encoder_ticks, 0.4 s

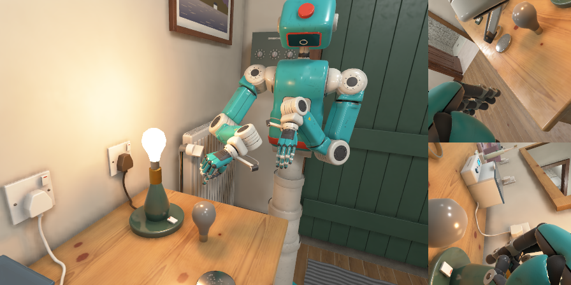R joints 36 24 -46 96 -20 -87 53, 423 -166 134, 23 -42 -88, 90 -26 36, 0, tips 13 29 61, 11 38 84, 4 29 54, -7 26 46, -15 25 40. L joints 15 -1 -50 133 -22 -115 38, 254 -7 162, 0 0 -100, -100 0 0, 63, tips 10 8 81, 14 -69 82, 3 -70 83, -8 -70 80, -19 -69 68. Torso joints 421. Camera 949 75 420, -88 -37 -30, -40 92 3
2455,2324,1529,3143,1824,1060,2652,0,13,29,61,11,38,84,4,29,54,-7,26,46,-15,25,40,2218,2039,1475,3561,1798,739,2475,63,10,8,81,14,-69,82,3,-70,83,-8,-70,80,-19,-69,68,421

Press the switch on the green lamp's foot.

2456,2324,1529,3143,1824,1060,2652,62,10,-6,82,14,68,82,3,66,82,-8,67,81,-19,66,69,2218,2039,1475,3561,1798,739,2475,63,10,8,81,14,-69,82,3,-70,83,-8,-70,80,-19,-69,68,421
